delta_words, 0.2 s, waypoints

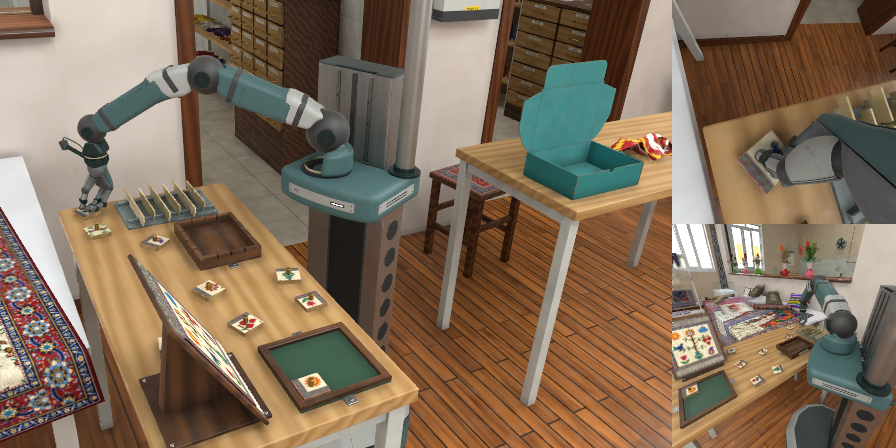R -654 842 1653, -29 80 -53, 39 60 70, 0, tips 45 48 118, 20 43 118, 5 41 112. Base. Camera 864, 2 46 89, 100 -5 0

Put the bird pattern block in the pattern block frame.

R right 5 up 15 near 5 tipaway 0t498500500i500501500 B500500500
